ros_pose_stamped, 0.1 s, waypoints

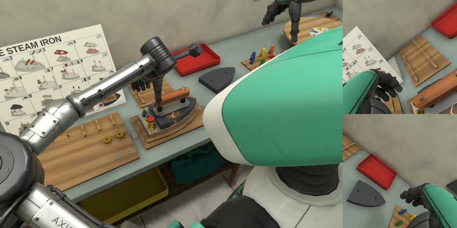R 381 -416 303, 0 0 -100, 98 -20 0, 96, tips 15 -12 123, 21 106 124, 4 106 125, -13 107 122, -28 104 102. L 505 -20 187, 0 0 -100, -98 19 0, 65, tips 15 -7 125, 21 -88 126, 4 -86 125, -12 -85 122, -27 -84 111. Base. Camera 73 240 655, 53 -40 -75, -63 -78 -2
right_pose: {position: {x: 0.3814, y: -0.4157, z: 0.3029}, orientation: {x: 0.776, y: 0.630, z: -0.001, w: 0.001}}
right_gripper: {position: 0.0960}
right_thumb: {thumb_x: 0.0149, thumb_y: -0.0120, thumb_z: 0.1231}
right_index: {index_x: 0.0211, index_y: 0.1057, index_z: 0.1242}
right_middle: {middle_x: 0.0039, middle_y: 0.1063, middle_z: 0.1253}
right_ring: {ring_x: -0.0125, ring_y: 0.1067, ring_z: 0.1216}
right_little: {little_x: -0.0281, little_y: 0.1044, little_z: 0.1022}
left_pose: {position: {x: 0.5049, y: -0.0204, z: 0.1868}, orientation: {x: -0.638, y: 0.770, z: 0.001, w: 0.000}}
left_gripper: {position: 0.0649}
left_thumb: {thumb_x: 0.0150, thumb_y: -0.0072, thumb_z: 0.1250}
left_index: {index_x: 0.0207, index_y: -0.0883, index_z: 0.1257}
left_middle: {middle_x: 0.0042, middle_y: -0.0858, middle_z: 0.1253}
left_ring: {ring_x: -0.0125, ring_y: -0.0851, ring_z: 0.1215}
left_little: {little_x: -0.0268, little_y: -0.0837, little_z: 0.1107}
base: {forward: 0.0000, left: 0.0000, turn_left: 0.000}

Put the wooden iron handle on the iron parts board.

right_pose: {position: {x: 0.3814, y: -0.4158, z: 0.3030}, orientation: {x: 0.776, y: 0.631, z: 0.000, w: 0.001}}
left_pose: {position: {x: 0.5066, y: -0.0620, z: 0.1881}, orientation: {x: -0.637, y: 0.771, z: -0.001, w: 0.001}}
left_gripper: {position: 0.0552}
left_thumb: {thumb_x: 0.0150, thumb_y: -0.0105, thumb_z: 0.1250}
left_index: {index_x: 0.0207, index_y: -0.0825, index_z: 0.1257}
left_middle: {middle_x: 0.0042, middle_y: -0.0793, middle_z: 0.1253}
left_ring: {ring_x: -0.0125, ring_y: -0.0792, ring_z: 0.1215}
left_little: {little_x: -0.0279, little_y: -0.0819, little_z: 0.1089}
